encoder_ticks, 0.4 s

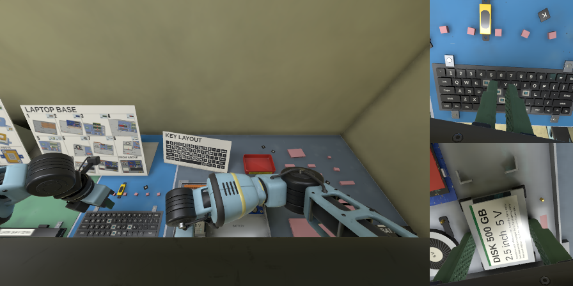R joints 76 0 -94 104 -126 95 13, 274 82 15, 0 0 -100, -100 0 0, 69. L joints 99 81 -99 134 72 -75 45, 319 352 93, 0 1 -100, -18 -98 -1, 12. Torso joints 441. Base. Head 0 50. Camera 171 0 586, 64 0 -77, 0 -100 0
2918,2051,979,3226,613,3125,2197,69,3169,2973,918,3573,2865,1190,2557,12,441,0,0,2048,2047,2621

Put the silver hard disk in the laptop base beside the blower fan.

2918,2053,979,3228,613,3125,2197,84,3169,2973,918,3572,2865,1190,2557,12,441,0,0,2048,2048,2620
